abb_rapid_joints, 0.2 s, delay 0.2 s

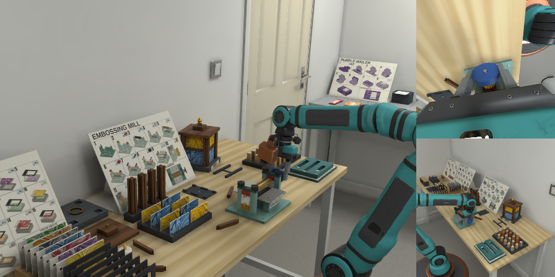R joints 24 -28 129 10 81 -104, 355 -89 84, 4 17 -98, -98 21 0, 53. Base. Camera -57 1508 756, 38 -87 -31, -91 -41 2
MoveAbsJ [23.9,-27.5,128.9,10.0,80.7,-103.7], vmax, fine, tool0;
g_MoveTo 52.8;
Set_base [0.0,0.0,0.0];

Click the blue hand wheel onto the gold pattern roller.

MoveAbsJ [25.2,-27.3,128.8,10.0,80.9,-105.3], vmax, fine, tool0;
g_MoveTo 42.8;
